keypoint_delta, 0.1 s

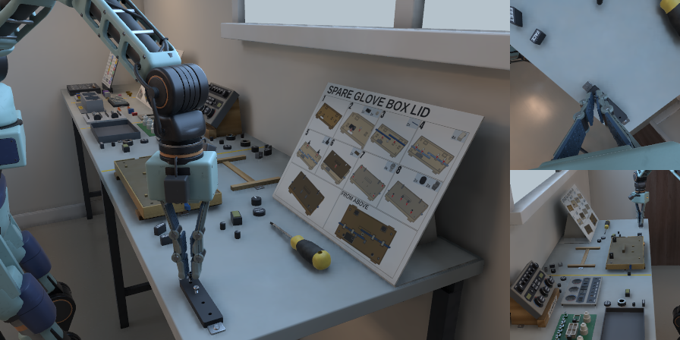R -109 379 627, 0 100 0, 100 0 -7, 7. Base. Camera 422, 0 33 94, 100 1 0

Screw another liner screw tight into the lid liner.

R499475503506500498492500501 B500500500
